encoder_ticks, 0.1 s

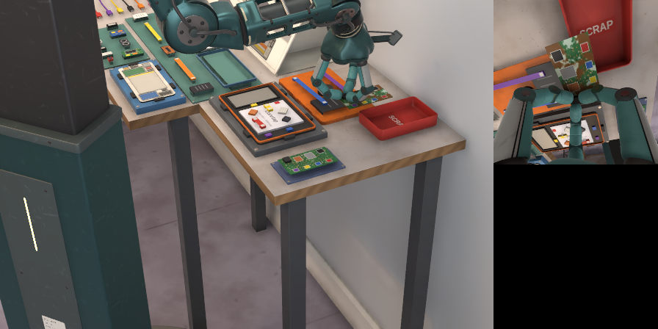R joints 47 16 80 32 -71 126, 418 -283 49, 0 1 -100, -100 -5 0, 11, tips 0 -13 135, 12 7 136, -13 7 136. Torso joints 770. Base. Camera -898 -745 836, 74 38 -56, 44 -90 -4
2584,2232,2959,2407,1239,3487,11,0,-13,135,12,7,136,-13,7,136,770,0,0,2048

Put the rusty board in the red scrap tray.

2623,2313,2835,2429,1257,3425,0,0,-7,131,3,2,129,-3,1,128,770,0,0,2048
